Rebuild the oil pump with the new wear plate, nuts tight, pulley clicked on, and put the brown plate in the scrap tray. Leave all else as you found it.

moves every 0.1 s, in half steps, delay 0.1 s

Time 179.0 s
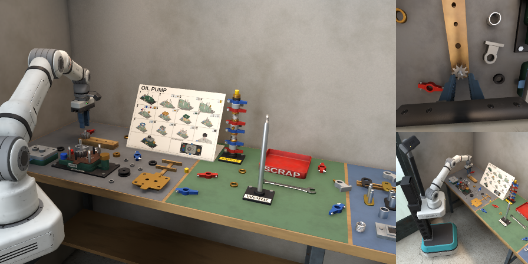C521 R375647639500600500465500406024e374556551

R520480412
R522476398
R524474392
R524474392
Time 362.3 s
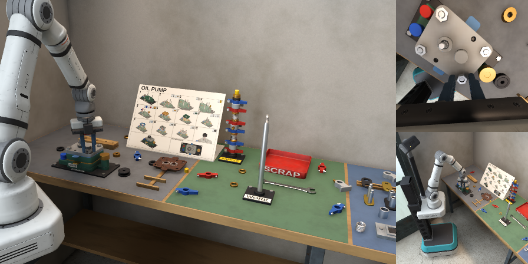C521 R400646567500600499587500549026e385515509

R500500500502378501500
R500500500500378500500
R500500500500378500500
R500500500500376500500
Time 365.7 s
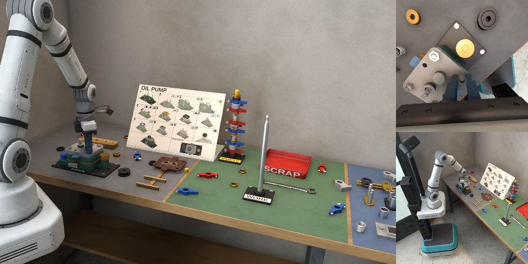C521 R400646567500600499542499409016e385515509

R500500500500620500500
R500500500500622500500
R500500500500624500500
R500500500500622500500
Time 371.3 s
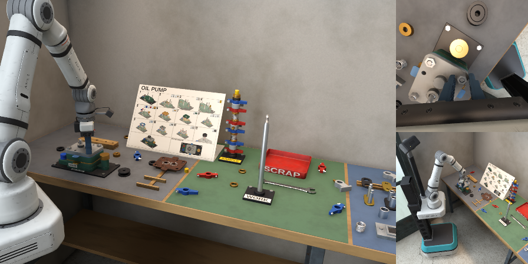C521 R400646567500600500536500407026e385515509

R500500500
hold
hold
R500500500500500500474
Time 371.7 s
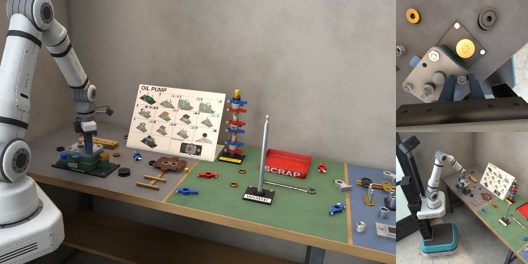C521 R400646567500600500547500412026e385515509

hold
hold
hold
hold
hold
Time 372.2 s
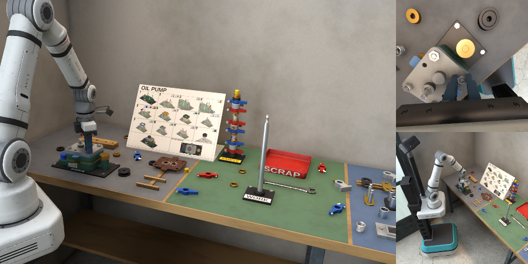C521 R400646567500600500547500412016e385515509

R500500500500526500500
R500500500500572500500
R500500500500608500500
R500500500500620500500
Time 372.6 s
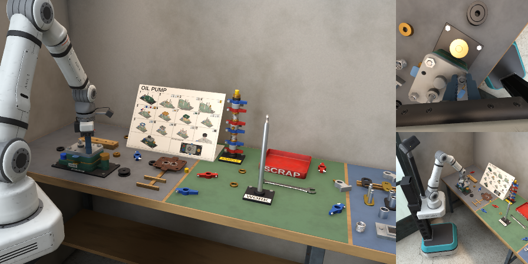C521 R400646567500600500516500401016e385515509

R500500500500622500500
R500500500500622500500
R500500500500624500500
R500500500500624500500
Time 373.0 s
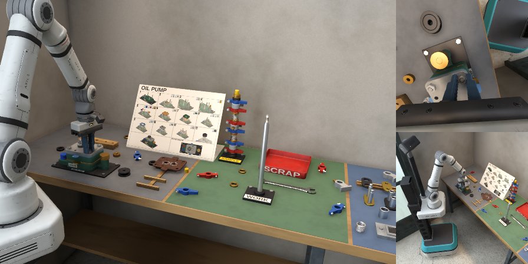C521 R400646567500600500435500424016e385515509

R500500500500622500500
R500500500500622500500
R500500500500622500500
R500500500500622500500
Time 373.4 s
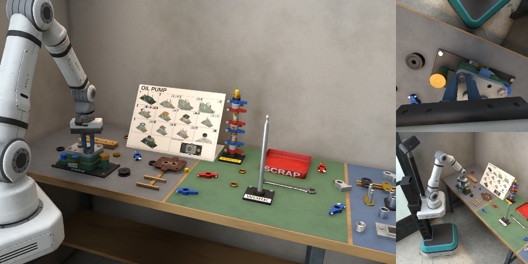C521 R399646567501600500400501501016e385515509

R500500500500622500500
R500500500500624500500
R500500500500624500500
R500500500500622500500
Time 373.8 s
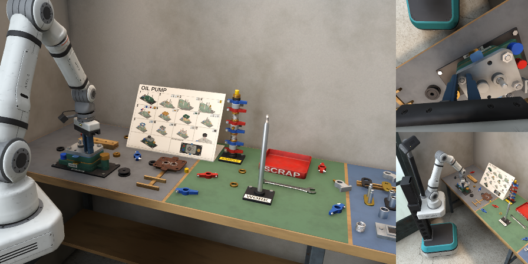C521 R399646567501600500436501577016e385515509

R500500500500622500500
R500500500500622500500
R500500500500622500500
R500500500500624500500
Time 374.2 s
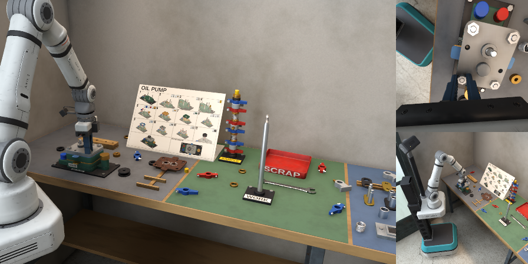C521 R399646567500600499518500598016e385515509

R500500500500624500500
R500500500500622500500
R500500500500622500500
R500500500500622500500
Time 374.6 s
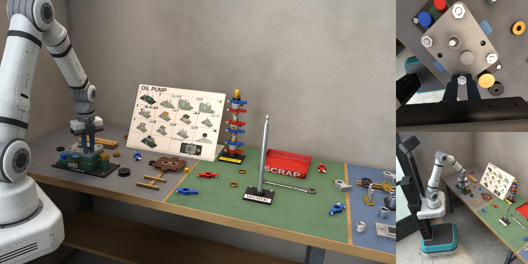C521 R399646567500600499587500550016e385515510

R500500500500596500500
R500500500500550500500
R500500500500516500500
hold
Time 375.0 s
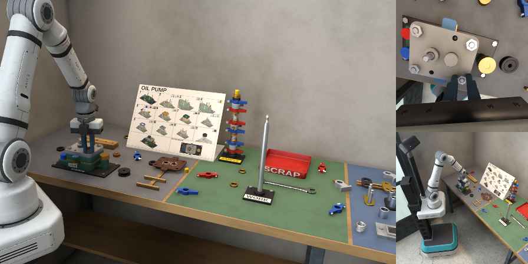C521 R399646567500600500600500497016e385515510

hold
R500500500500500500510
hold
hold
hold
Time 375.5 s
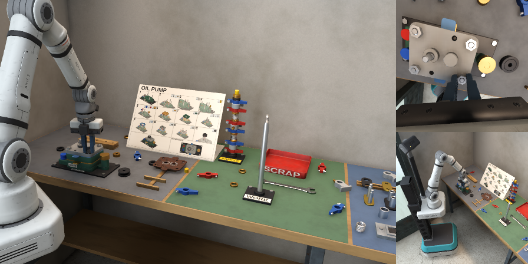C521 R399646567500600500600500496021e385515510

hold
hold
R500498500500472500500
R500498500500426500500
R500500500500392500500
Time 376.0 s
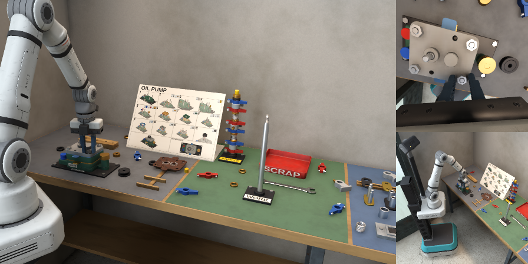C521 R400646567500600500600500503026e385515510

R500500500500380500500
R500500500500378500500
R500498500502378501500
R498500499502378501500
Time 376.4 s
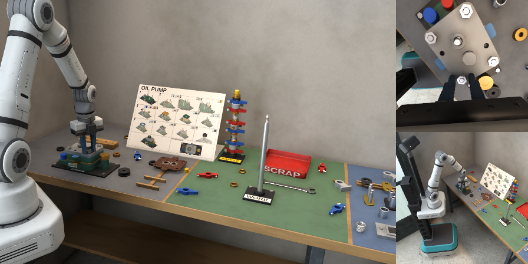C521 R400646567500600499567500574026e385515510

R500500500500378500500
R500500500500376500500
R500500500500376500500
R501500498500378500500
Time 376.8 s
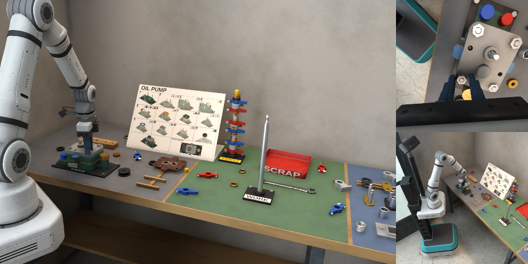C521 R399646568500600500486500599026e385515509

R500500500500378500500
R500500500500378500500
R500498500500378500500
R500498500501378498500
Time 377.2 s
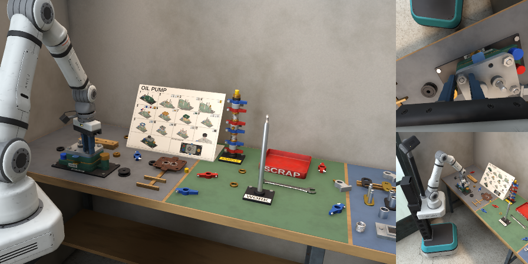C521 R400646567500600500415500553026e386515510

R500500500501378498500
R498500499500378500500
R500500500500376500500
R500500500500376500500
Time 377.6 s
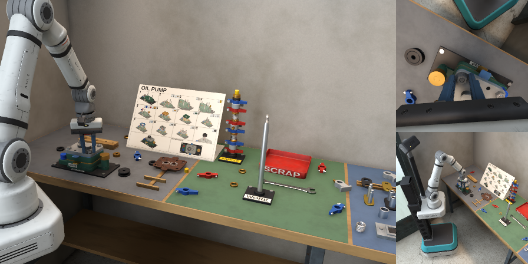C521 R399646567500600500405500470026e385515509

R501500498500378500500
R500500500500378500500
R500500500500378500500
R500500500500378500500
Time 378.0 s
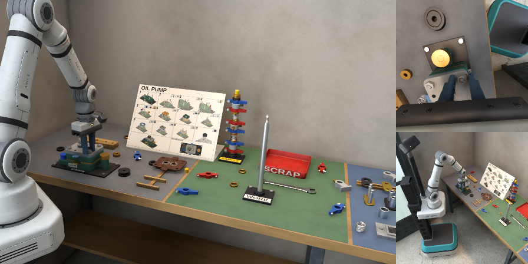C521 R400646567500600500462500407026e386515509

R500498500500378500500
R500498500500404500500
R500500500500450500500
R500500500
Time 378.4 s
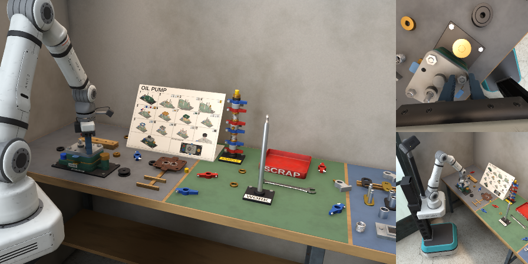C521 R399646567500600499541499409026e385515510

hold
hold
R500500500500500500474
hold
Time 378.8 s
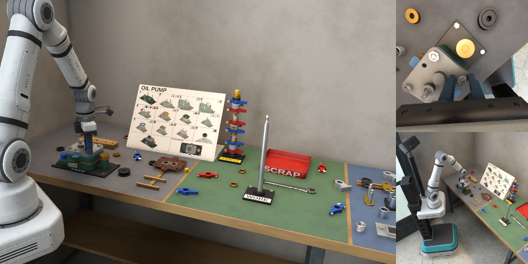C521 R399646567500600499547499412026e386515510

hold
hold
hold
hold
R500500500501524498500
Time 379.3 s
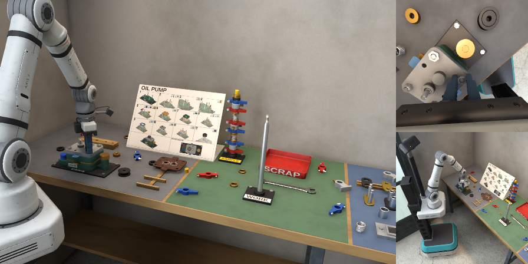C521 R400646567500600499547499412016e386515510

R500500500501568498500
R500500500500602500500
R500500500500614500500
R500500500500616500500
